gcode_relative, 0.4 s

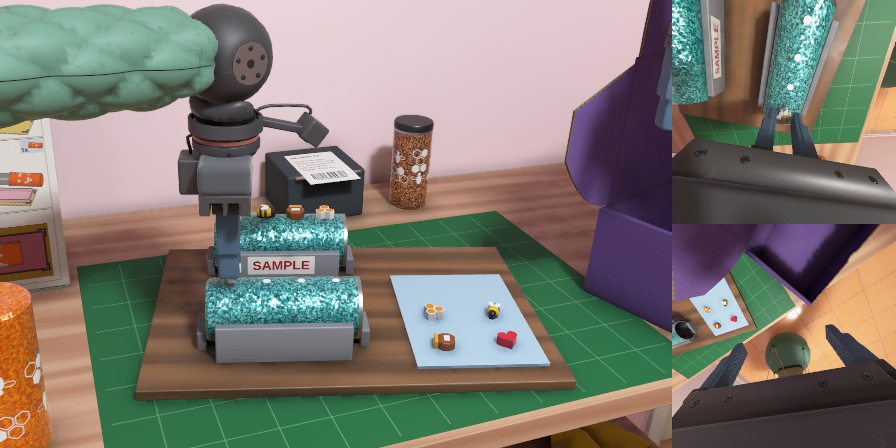R 729 -121 1073, 0 0 -100, 0 -100 0, 110. L 714 353 910, 0 0 -100, -100 -10 0, 21. Camera 29 249 1276, 90 0 -43, 1 -100 4

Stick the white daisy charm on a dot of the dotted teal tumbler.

T1 G91 G1 X0.0 Y-0.4 Z0.0
T2 G91 G1 X0.5 Y0.5 Z-10.5 A0.0 B0.0 C0.0 S0.3
